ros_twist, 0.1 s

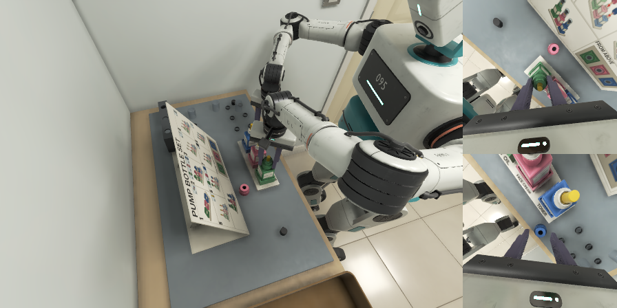R 387 -170 65, 0 0 -100, 86 -50 0, 58. L 411 46 124, 0 0 -100, 94 -35 0, 37. Base. Camera 541 467 754, -1 -59 -81, -100 3 -1

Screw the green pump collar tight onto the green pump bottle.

right_twist: {linear: {x: 0.000, y: 0.000, z: 0.000}, angular: {x: 0.00, y: 0.00, z: 0.00}}
right_gripper: {position: 0.058}
left_twist: {linear: {x: 0.000, y: 0.000, z: 0.000}, angular: {x: 0.00, y: 0.00, z: -1.99}}
left_gripper: {position: 0.029}
cmd_vel: {linear: {x: 0.000, y: 0.000}, angular: {z: 0.00}}
